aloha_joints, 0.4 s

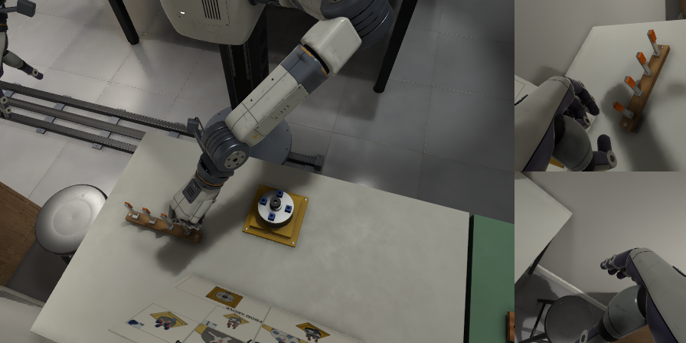R joints 96 58 -69 112 -106 91 -129, 541 -253 290, 0 0 -100, 100 0 0, 96, tips 15 -12 123, 21 106 124, 4 106 125, -13 107 122, -28 104 102. L joints 120 37 -138 91 112 -27 5, 635 180 126, 0 0 -100, -81 58 0, 17, tips 17 -25 106, 17 -69 107, 6 -43 74, -10 -40 66, -21 -39 60. Torso joints 628. Camera 850 448 834, -44 -21 -87, -32 94 -7
[2.098, 0.642, -2.401, 1.595, 1.961, -0.470, 0.095, 0.17, 0.017, -0.025, 0.106, 0.017, -0.069, 0.107, 0.006, -0.043, 0.074, -0.010, -0.040, 0.066, -0.021, -0.039, 0.060, 1.679, 1.018, -1.201, 1.960, -1.859, 1.585, -2.253, 1.00, 0.015, -0.012, 0.123, 0.021, 0.106, 0.124, 0.004, 0.106, 0.125, -0.013, 0.107, 0.122, -0.028, 0.104, 0.102, 0.628]

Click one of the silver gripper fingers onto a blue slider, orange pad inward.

[2.163, 0.430, -2.547, 1.632, 1.495, -0.460, 1.054, 0.18, 0.017, -0.024, 0.106, 0.017, -0.069, 0.107, 0.006, -0.043, 0.074, -0.010, -0.040, 0.065, -0.021, -0.039, 0.060, 1.679, 1.018, -1.201, 1.960, -1.859, 1.584, -2.253, 1.00, 0.015, -0.012, 0.123, 0.021, 0.106, 0.124, 0.004, 0.106, 0.125, -0.013, 0.107, 0.122, -0.028, 0.104, 0.102, 0.628]
